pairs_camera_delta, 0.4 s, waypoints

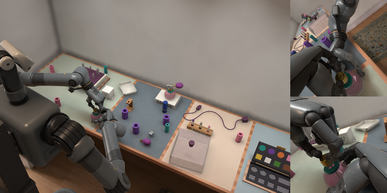R -274 113 1623, -85 11 52, 35 -62 70, 62, tips 17 8 124, 27 85 125, 6 86 125, -13 42 57. L -273 72 1591, -8 73 68, -89 -36 27, 10, tips 18 -27 108, 25 -62 110, 6 -45 64, -14 -43 56. Base. Camera 1230, 3 -73 -68

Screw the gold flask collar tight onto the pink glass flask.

R: position x=+0 y=+0 z=+0 grip=-15 thumb thumb_x=+1 thumb_y=+19 thumb_z=-1 index index_x=-1 index_y=-10 index_z=+0 middle middle_x=+0 middle_y=-10 middle_z=-1 ring ring_x=+0 ring_y=-1 ring_z=+1 | L: position x=+0 y=+8 z=+7 grip=-10 thumb thumb_x=+2 thumb_y=-11 thumb_z=-5 index index_x=-1 index_y=+11 index_z=-6 middle middle_x=+0 middle_y=+0 middle_z=+0 ring ring_x=+0 ring_y=+0 ring_z=+0 | base forward=+0 left=+0 turn_left=+0.0
